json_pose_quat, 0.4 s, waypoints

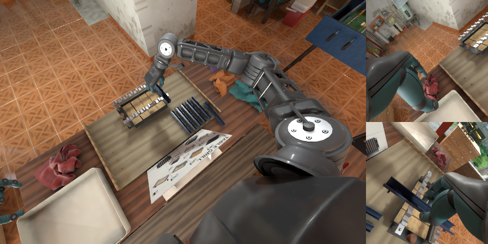R 563 -282 1094, 11 -13 -99, 21 97 -11, 18, tips 15 30 124, 24 63 125, 6 63 125, -10 42 56. L 501 286 1255, 0 0 -100, -93 37 0, 40, tips 15 -9 124, 15 -84 125, 7 -43 74, -10 -40 66. Base. Head -50 68. Camera 197 -44 1659, 24 -29 -93, -77 -64 0
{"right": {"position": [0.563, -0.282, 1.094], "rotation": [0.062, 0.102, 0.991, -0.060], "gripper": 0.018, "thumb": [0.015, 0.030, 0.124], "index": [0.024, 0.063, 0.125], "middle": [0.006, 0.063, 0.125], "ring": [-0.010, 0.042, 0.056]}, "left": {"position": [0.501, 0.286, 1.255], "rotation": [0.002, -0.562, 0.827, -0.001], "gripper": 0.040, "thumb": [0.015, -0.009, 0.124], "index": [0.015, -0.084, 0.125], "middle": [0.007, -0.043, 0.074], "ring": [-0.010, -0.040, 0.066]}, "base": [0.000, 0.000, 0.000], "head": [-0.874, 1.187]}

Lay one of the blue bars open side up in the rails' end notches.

{"right": {"position": [0.629, -0.302, 1.056], "rotation": [0.064, 0.102, 0.991, -0.061], "gripper": 0.003, "thumb": [0.017, 0.050, 0.118], "index": [0.022, 0.053, 0.122], "middle": [0.005, 0.053, 0.121]}, "left": {"index": [0.014, -0.084, 0.125], "middle": [0.006, -0.044, 0.074], "ring": [-0.010, -0.041, 0.065]}}
